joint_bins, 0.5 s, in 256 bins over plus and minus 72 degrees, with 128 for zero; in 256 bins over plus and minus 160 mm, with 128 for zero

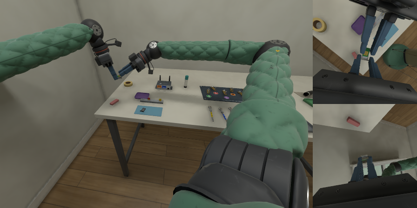R joints -21 102 25 117 148 -41 119, 679 -377 194, 38 80 -47, -92 39 -8, 15. L joints 99 -2 -80 78 106 -89 -32, 693 -345 181, -14 -23 -96, -91 41 3, 23. Torso joints 449. Camera 123 -69 425, 57 -58 -58, -71 -70 0

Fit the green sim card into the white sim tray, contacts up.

128 128 128 128 128 128 128 31 128 128 128 128 128 128 128 48 128
